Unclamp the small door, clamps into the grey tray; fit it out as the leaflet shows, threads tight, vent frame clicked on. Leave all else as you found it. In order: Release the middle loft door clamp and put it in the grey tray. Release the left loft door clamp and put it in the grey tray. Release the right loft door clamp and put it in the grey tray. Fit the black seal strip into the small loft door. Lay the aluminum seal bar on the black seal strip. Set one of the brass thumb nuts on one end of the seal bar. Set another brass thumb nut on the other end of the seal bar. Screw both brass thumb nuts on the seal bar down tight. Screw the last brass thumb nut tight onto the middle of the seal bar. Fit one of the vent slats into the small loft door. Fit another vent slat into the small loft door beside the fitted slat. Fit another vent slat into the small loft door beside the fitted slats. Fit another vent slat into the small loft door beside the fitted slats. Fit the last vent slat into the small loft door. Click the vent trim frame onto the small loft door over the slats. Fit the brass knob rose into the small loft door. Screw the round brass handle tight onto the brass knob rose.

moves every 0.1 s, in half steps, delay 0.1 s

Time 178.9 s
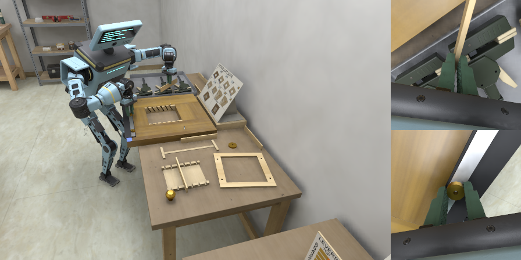C533 R394713619500600500436500423024e339674568 L450698722500600500412500548006e438653798

R504502499499614498500
R504502499502614499500e501506502
R502502499501608497500
R502502499499568498500
hold
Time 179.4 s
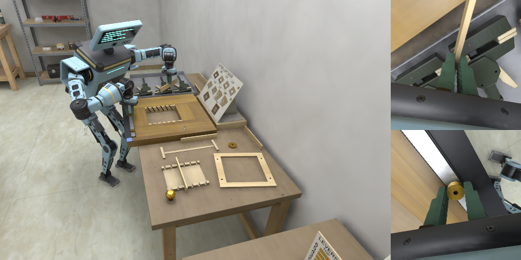C533 R394714619500600500401500514024e339677568 L450698722500600500412500548006e438654798

hold
hold
R502502499500500500519
hold
hold
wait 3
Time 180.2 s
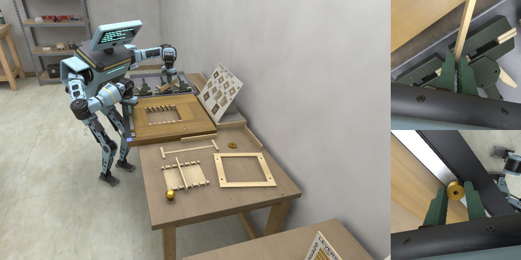C533 R394714619500600500402500518033e339677569 L450698722500600500412500548006e438653798

hold
hold
R500500500500474500500e497478493
R500498500500430500500e496468491
R500498500500400500500
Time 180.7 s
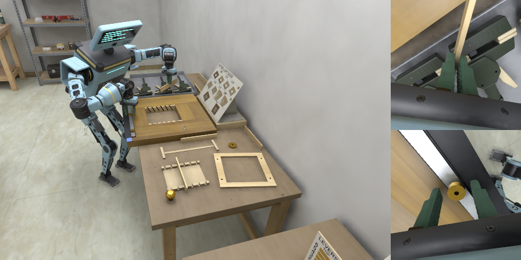C533 R395714619500600500400500503043e339676568 L450698722500600500412500548006e438653798

R500500500500390500500
R499500498500388500500e496490495
R500500500500388500500
R500500500500388500500
R500500500500388500500
